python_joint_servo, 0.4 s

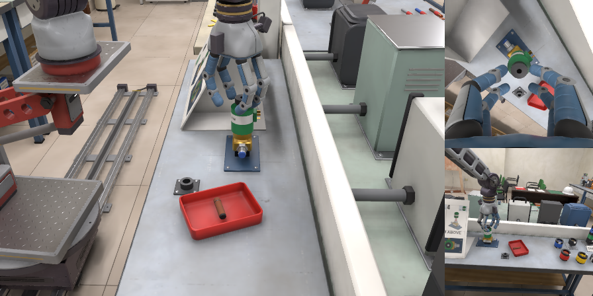R joints 35 35 91 0 53 1, 795 -342 129, 1 0 -100, 81 -58 1, 36, tips 19 -26 147, 18 26 147, -18 25 146, -18 -25 146. Torso joints 370. Base. Camera 866 -1019 463, -12 83 -54, 99 13 -2
arm.servo_j([0.603, 0.616, 1.596, 0.004, 0.922, 0.016])
arm.gripper.move(0.036)
arm.move_thumb(0.019, -0.026, 0.147)
arm.move_index(0.018, 0.026, 0.147)
arm.move_middle(-0.018, 0.025, 0.146)
arm.move_ring(-0.018, -0.025, 0.146)
torso.move(0.370)
base.move(0.000, 0.000, 0.000)

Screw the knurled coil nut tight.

arm.servo_j([0.592, 0.649, 1.535, -0.001, 0.953, -0.883])
arm.gripper.move(0.035)
arm.move_index(0.018, 0.025, 0.146)
arm.move_ring(-0.018, -0.025, 0.147)
